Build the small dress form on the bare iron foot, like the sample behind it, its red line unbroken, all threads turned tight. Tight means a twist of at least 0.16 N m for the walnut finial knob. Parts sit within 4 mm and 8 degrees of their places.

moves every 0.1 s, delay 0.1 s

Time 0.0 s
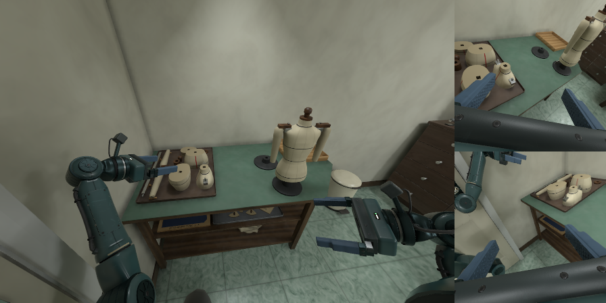C532 R557591309415539535539502592110e595609227 L446584359557541571580492441110e452603270 E491533

hold
R504506501499502500500
R509514504497505500500
R512520505496508500500
R514522506496509499500
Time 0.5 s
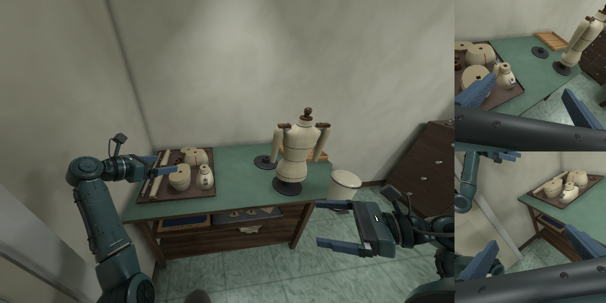C532 R559595310416540538543505590110e594610225 L446584359557541571580492441110e452603270 E491533

R512519505497508499500
R509515504497506500500
R506510502
hold
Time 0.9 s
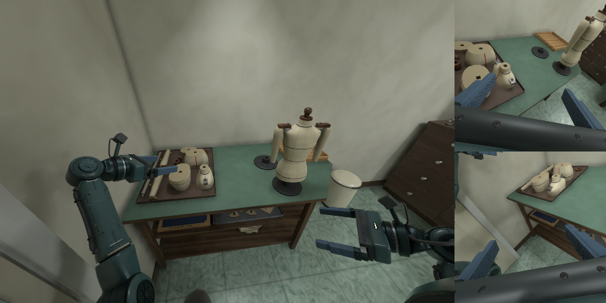C532 R564603312421542545553509585110e591610221 L446584359557541571580492441110e452603270 E491533

hold
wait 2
B501500500
B506499498
R500500501 B514498495
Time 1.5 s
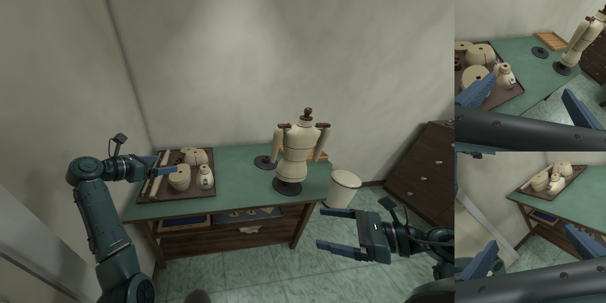C532 R564603312421542545553509585110e591610221 L446584359557541571580492441110e452603270 E491533

B525497491
B534496488
B542494485
B550493482
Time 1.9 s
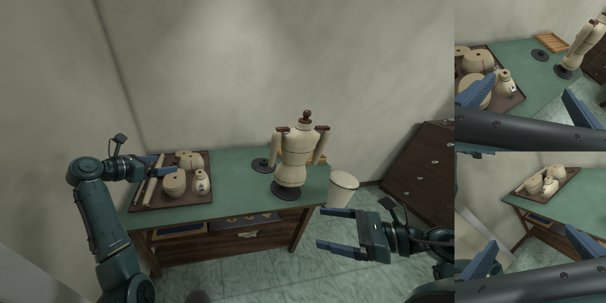C532 R565603312421542545553509585110e591610219 L446584359557541571580492441110e452603267 E491533

B556492480
B560491479
B563491478
B565491477
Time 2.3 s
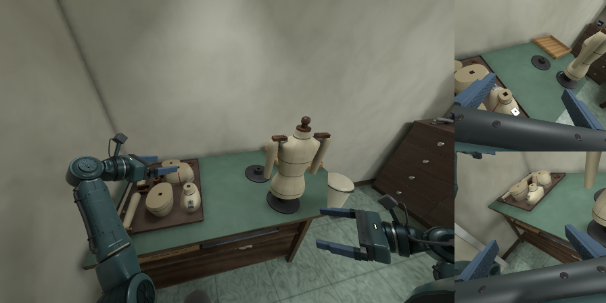C532 R565603312421542545553509585110e591610218 L446584359557541571580492441110e452603266 E491533

B566490477
B564490477
B562491478
B558492479
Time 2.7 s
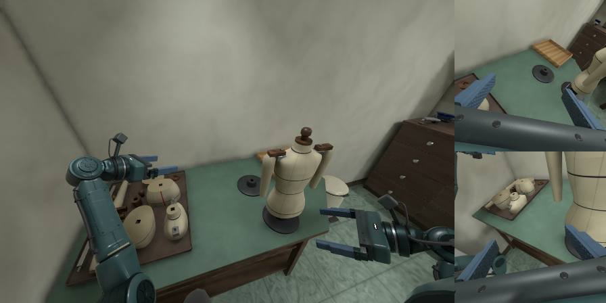C532 R564603312421542545553509585110e591610218 L446584359557541571580492441110e452603266 E491533

B553493481
B546493483
B538494486
B530496489
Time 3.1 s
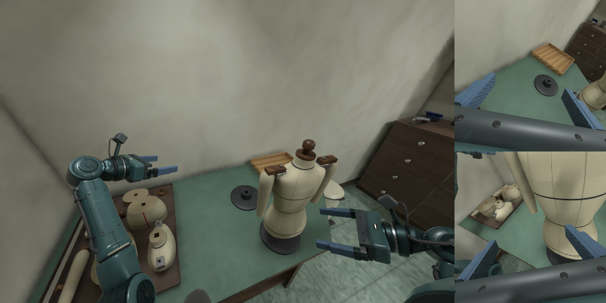C533 R565603312421542545553509585110e591610219 L446584359557541571580492441110e452603267 E491533

B521498493
B511499496
hold
hold
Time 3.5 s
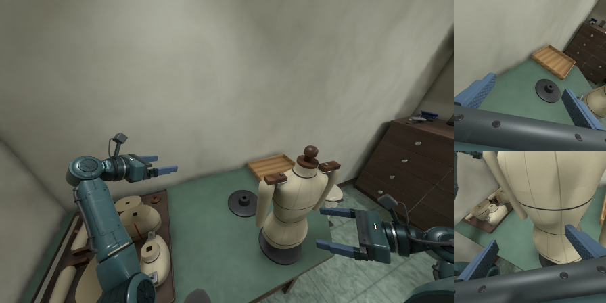C533 R565603312421542545553509585110e591610221 L446584359557541571580492441110e452603269 E491533

hold
hold
hold
hold
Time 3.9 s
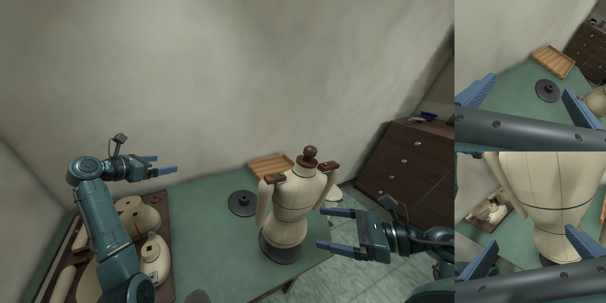C532 R565603312421542545553509585110e591610221 L446584359557541571580492441110e452603270 E491533

L487504494501502504460e480506494
L474508489503504509460e466510491
L471510489504506513460
L476510492504508515460
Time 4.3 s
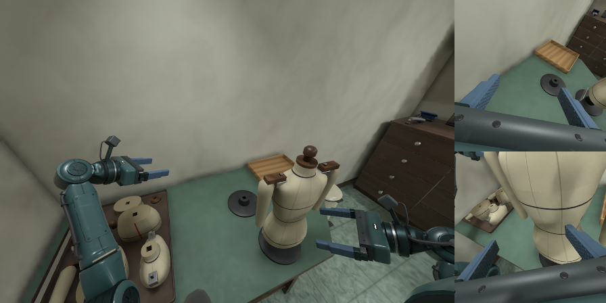C532 R565603312421542545553509585110e591610221 L438586356556544570578502437092e445605268 E491533

L480509494504508516460
L479508494505508516460
L478509493505508516460
L478510493504508516464
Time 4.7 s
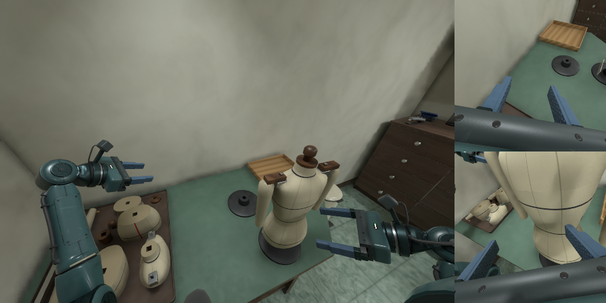C532 R564603312421542545553509585110e591610221 L429590353552553567566524429056e434606266 E491533

L478510494503509516500
L477510494504509516500
L476511493504509516500
L476512492503510516500
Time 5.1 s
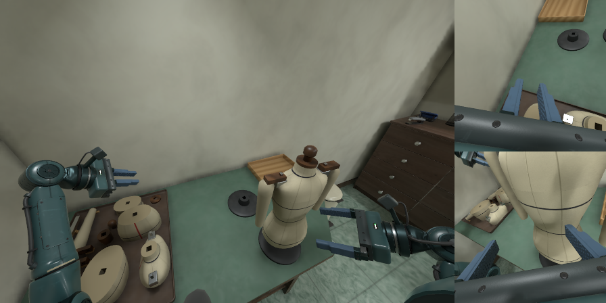C532 R564603312421542545553509585110e591610221 L419595350546561564548543424025e424606263 E491533

L475511491503510515500
L475512491503509515500
L474513491503509515500
L474513490502510515500
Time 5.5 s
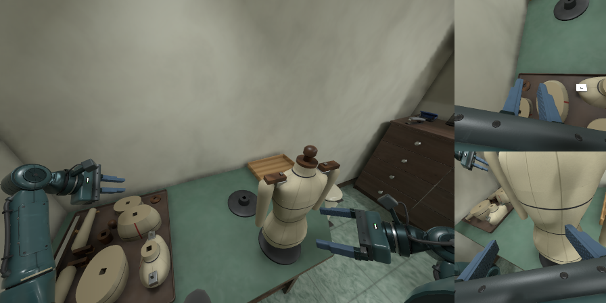C532 R565603312421542545553509585110e591610221 L408600346540569560524556421025e414605258 E491533

L473514489502511515500
L473514488502511515500
L473514488501510515500
L473515487501510515500
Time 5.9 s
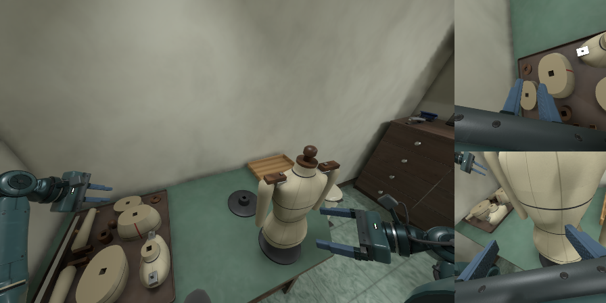C532 R565603312421542545553509585110e591610221 L396606341533576557497561421025e406604252 E491533

L473515486501511515500
L473515485500511515500
L473516485500511515500
L473517484500512515500
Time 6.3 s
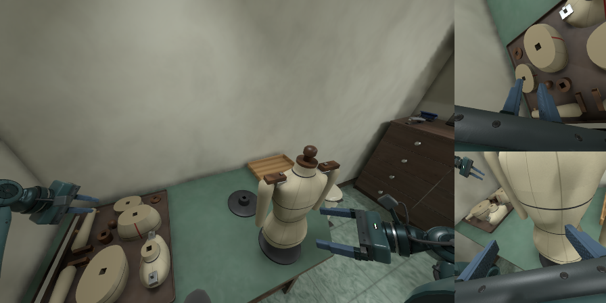C532 R564603312421542545553509585110e591610221 L384613334523582552470557424025e399602245 E491533

L473517483499512515500
L473517482499512514500
L474518481499512514500
L475518481498511514500
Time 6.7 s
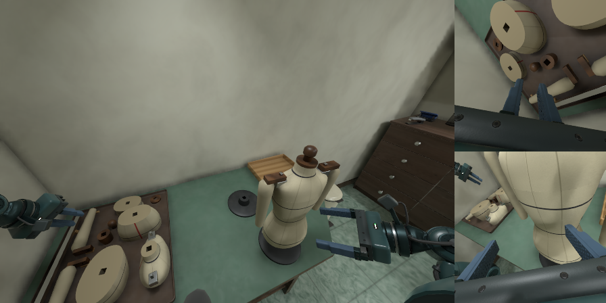C532 R564603312421542545553509585110e591610221 L372621327514587548444547431025e393600237 E491533

L476518481497511514500
L476518480497512514500
L477519480496513513500
L479519481496512513500
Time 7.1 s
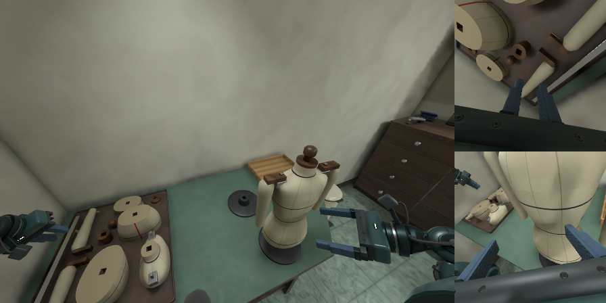C532 R564603312421542545553509585110e591610221 L361629318503590543424530442025e389598228 E491533

L480520482495512513500
L481521482494512513500
L481524483494512512500
L482527485495511510500
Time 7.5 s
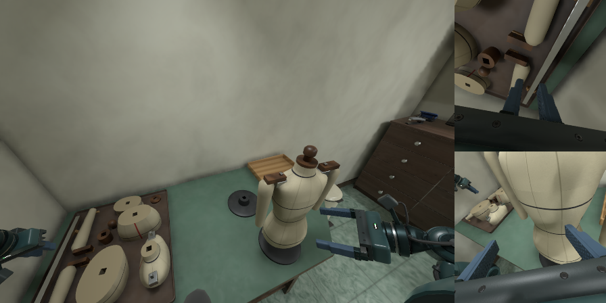C532 R564603312421542545553509585110e591610221 L352638310493593536411510456025e386596222 E491533

L487527491497506506500
L492523497499502503500
L496514500
hold
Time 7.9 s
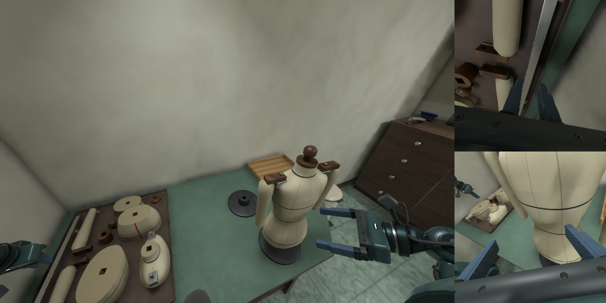C532 R564603312421542545553509585110e591610221 L347649306488594533407501464025e387596221 E491533

hold
hold
hold
Le506506504
Le512512507
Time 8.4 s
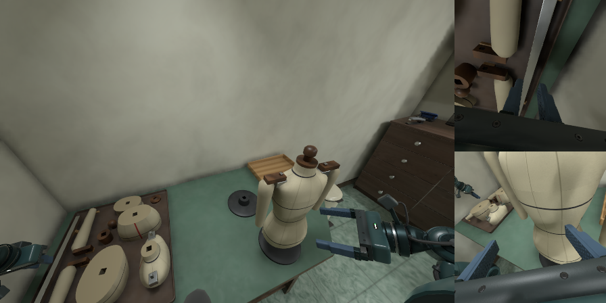C532 R564603312421542545553509585110e591610221 L347650306488594533407501464025e387596221 E491533

Le512511507
hold
hold
hold
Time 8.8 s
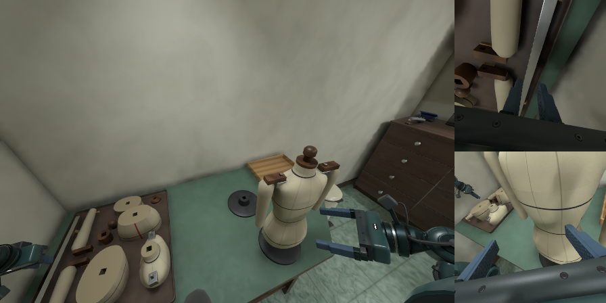C532 R564603312421542545553509585110e591610221 L347650306488594533407501464025e391600223 E491533

L501512503499500500500
L502524506
L501527507
L499524507
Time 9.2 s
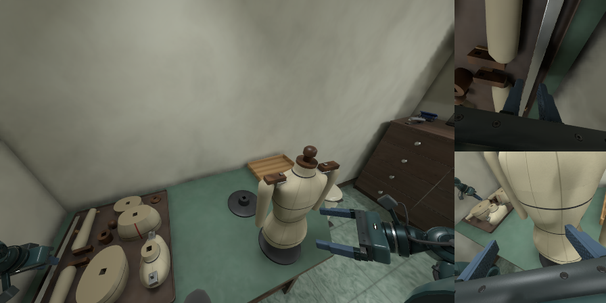C532 R564603312421542545553509585110e591610221 L347657308488594532407501464025e392601225 E491533

L498519506
L498514505
L499507503
hold
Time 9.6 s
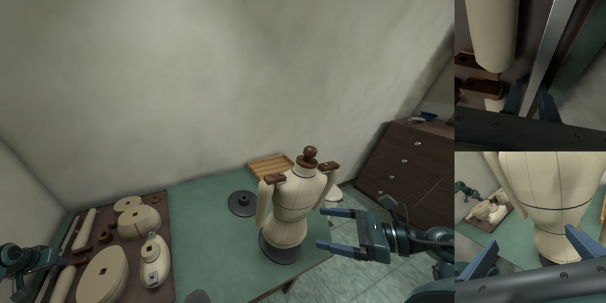C532 R564603312421542545553509585110e591610221 L346664311488594532407501464025e394602230 E491533

L500500500
L500500500
L500500500500500500475
hold
hold
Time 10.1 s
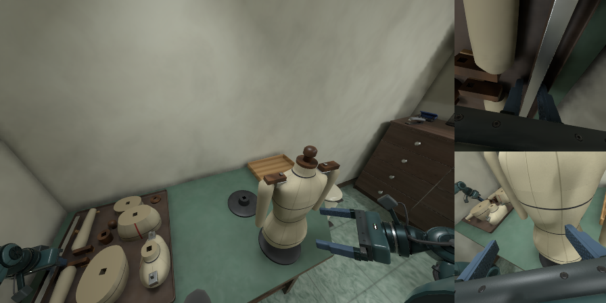C532 R564603312421542545553509585110e591610221 L346665311488594532407500464020e394602231 E491533

hold
hold
hold
L502488500
L503475498
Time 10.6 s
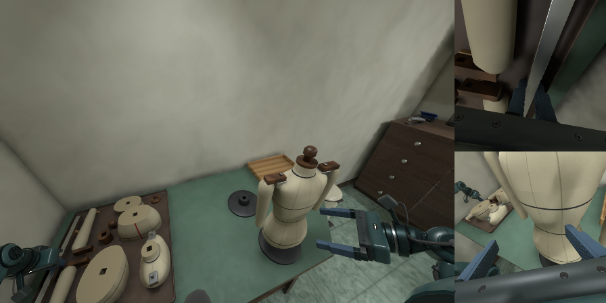C532 R565603312421542545553509585110e591610221 L346664310488594532407500464016e394602231 E491533

L508465494
L514461488
L516460484
L517461484
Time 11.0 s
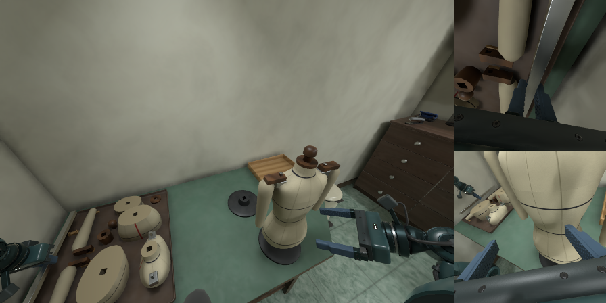C532 R565603312421542545553509585110e591610221 L351649307488594532407500464016e392601223 E491533

L516463485
L515467487
L511475489
L508482492
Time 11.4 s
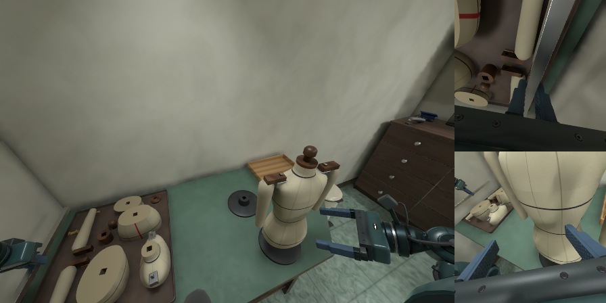C532 R565603312421542545553509585110e591610221 L358634300488594532407500464016e391599215 E491533

L504490496
hold
hold
B499500499
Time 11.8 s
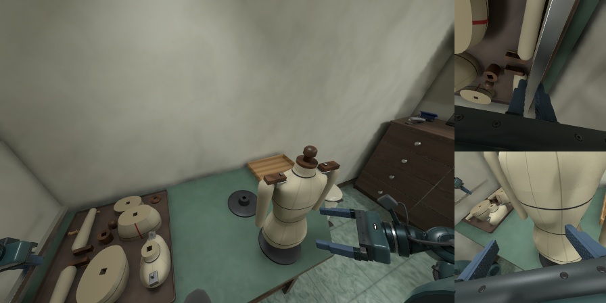C532 R565603312421542545553509585110e591610221 L359631299488594532407501464016e390599213 E491533

B499500493
B498501481
B496501466
B494502454
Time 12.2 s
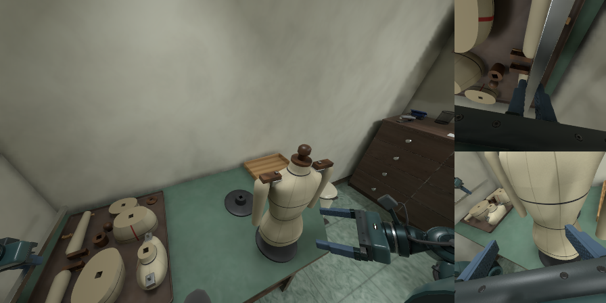C532 R565603312421542545553509585110e591610222 L359631299488594532407500464016e390599211 E491533

B493502444
B492503436
B491503430
B491503428
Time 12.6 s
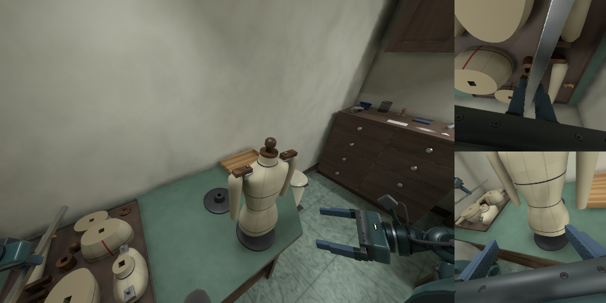C532 R565603312421542545553509585110e591610224 L359631299488594532407500464016e390599210 E491533

B491503429
B492503433
B492502439
B493502448
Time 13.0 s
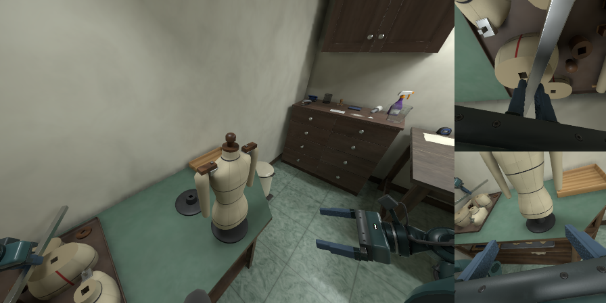C532 R565603312421542545553509585110e591610223 L359631299488594532407500464016e390599211 E491533

B495501459
B497501471
B498501484
B499501492
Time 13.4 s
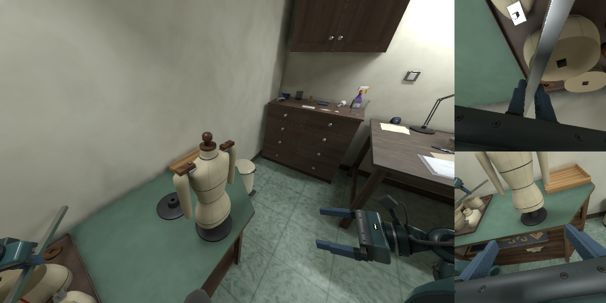C532 R565603312421542545553509585110e591610221 L359631299488594532407500464016e390599212 E491533

B500501488
B499502475
B498504460
B498505448
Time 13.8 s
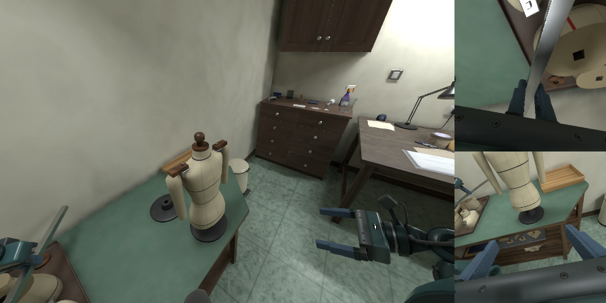C532 R564603312421542545553509585110e591610222 L359631299488594532407500464016e391599211 E491533

B497506439
B497507432
B497508429
B497508428
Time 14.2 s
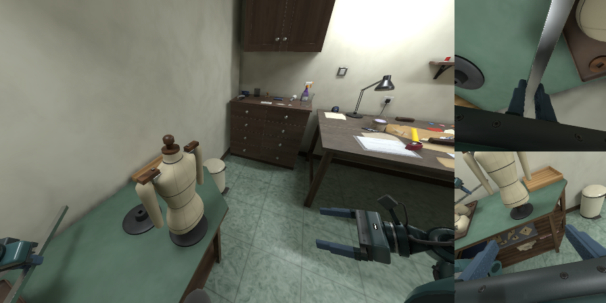C532 R565603312421542545553509585110e591610224 L359631299488594532407500464016e391599210 E491533

B497507430
B498506435
B498505443
B498505453
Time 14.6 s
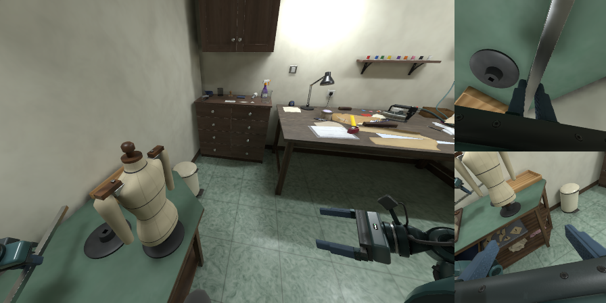C532 R565603312421542545553509585110e591610223 L359631299488594532407500464016e391599210 E491533

B498504464
B499502477
hold
hold
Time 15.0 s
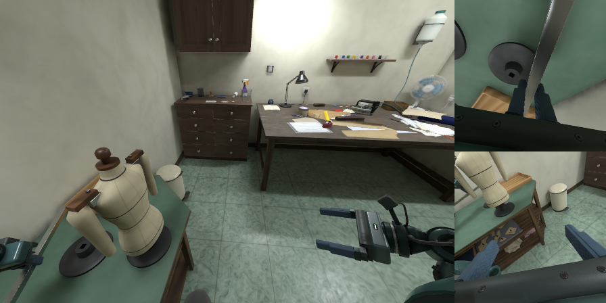C532 R565603312421542545553509585110e591610221 L359631299488594532407500464016e390599212 E491533

hold
hold
hold
E502500
E514500
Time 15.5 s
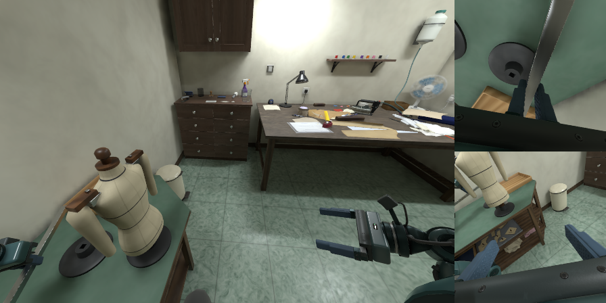C532 R565603312421542545553509585110e591610221 L359631299488594532407500464016e390599213 E491533

E538500
E569500
E600500
E626500
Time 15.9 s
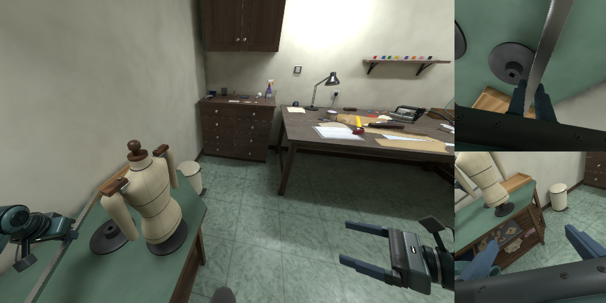C532 R580603298431542559568509573110e588610204 L376631324494594534402500482016e390599234 E502533

E643500
E652500
E652500
E642500
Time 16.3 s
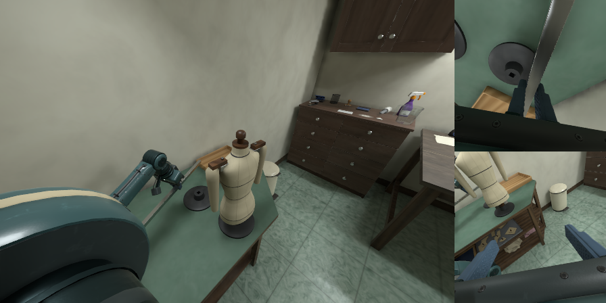C532 R607603238479542588598509519110e559610157 L457631379515594531410500543016e415599297 E538533

E623500
E596500
E564500
hold
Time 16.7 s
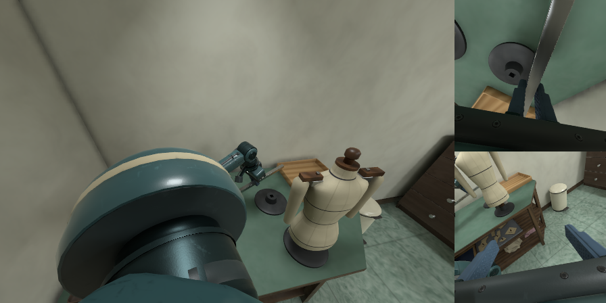C532 R599603184526542587594509468110e516610137 L540631380529594519444500583016e463599331 E568533

hold
hold
hold
hold
hold
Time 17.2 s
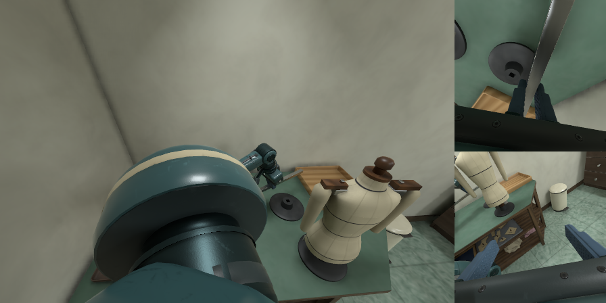C532 R595603176532542585591509461110e509610136 L552631377530594517450500587016e471599333 E572533

hold
L501493501504505501500
L502487502507511502500
L502487502509513502500
L502489502510514502500
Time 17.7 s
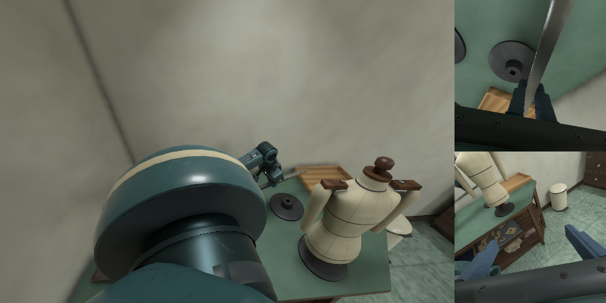C532 R595603176532542585591509461110e509610136 L552628377530593520460493591016e471597335 E572533

L502490502510514502500
L502489503510514502500
L503490502511514502500
L504489502511514503500
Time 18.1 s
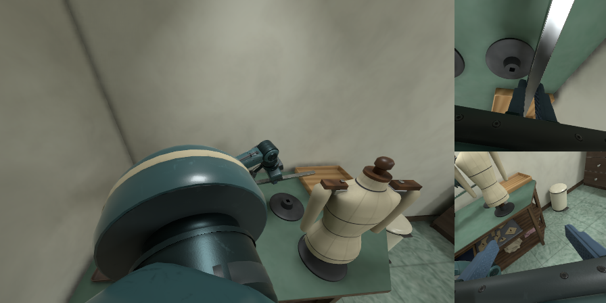C532 R595603176532542585591509461110e509610136 L553624378533590528482477596016e467593338 E572533

L504489502510514503500
L503489502510514502500
L504489502511514502500
L504489502511514503500
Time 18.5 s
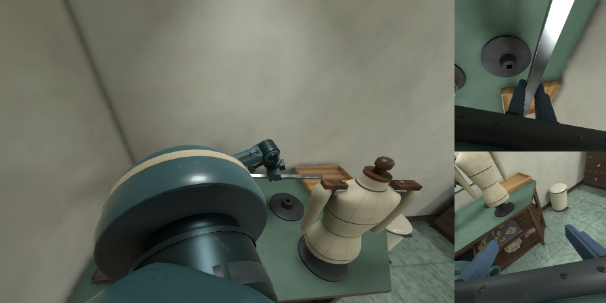C532 R595603176532542585591509461110e509610136 L555619379536587535504461592016e465589340 E572533

L504489502511514503500
L505489502511514502500
L505489502511513502500
L505489501512513502500
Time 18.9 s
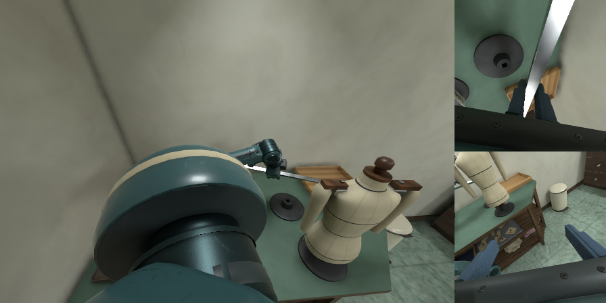C532 R595603176532542585591509461110e509610136 L557615380541582541525447581016e463584343 E572533

L505490501512514503500
L505490501511514503500
L506490501511513502500
L506490501512513502500
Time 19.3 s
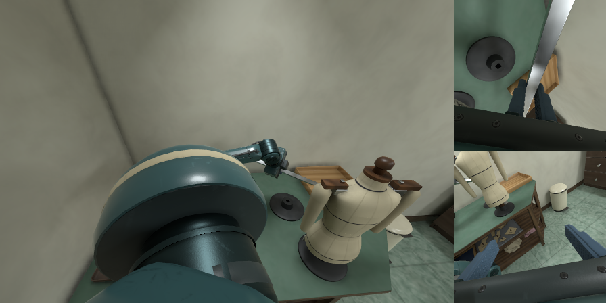C532 R595603176532542585591509461110e509610136 L559611381547576545543436563016e460580345 E572533

L505490501512513502500
L505491500512513503500
L506492500512513503500
L506492500512513502500
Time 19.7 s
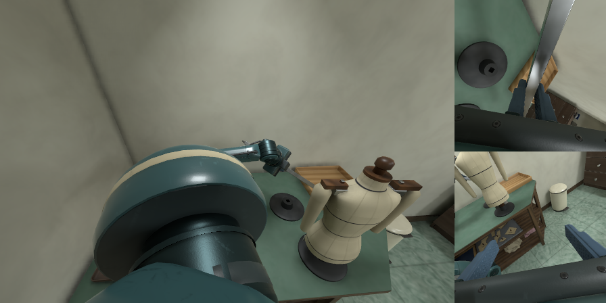C532 R595603176532542585591509461110e509610136 L562607381553569549557428540016e458576346 E572533

L506492500512513502500
L506493499512513502500
L506494499512513502500
L505494499512512502500
